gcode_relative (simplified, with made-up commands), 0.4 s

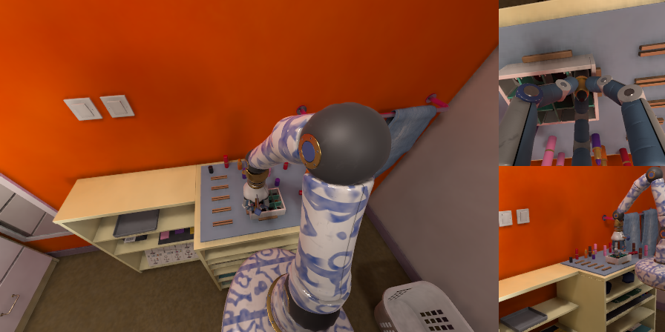R 386 49 921, 1 1 -100, 61 79 1, 12, tips 0 -14 146, 12 7 147, -13 7 146. Base. Camera 19 137 1551, 67 -12 -73, -18 -98 0

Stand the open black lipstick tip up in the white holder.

G91 G1 X-0.2 Y-0.8 Z-1.4 A0.0 B0.0 C0.0 S11.0
M100 (thumb) 0.0 -9.8 4.4
M100 (index) 12.3 6.9 6.2
M100 (middle) -12.3 6.0 6.3
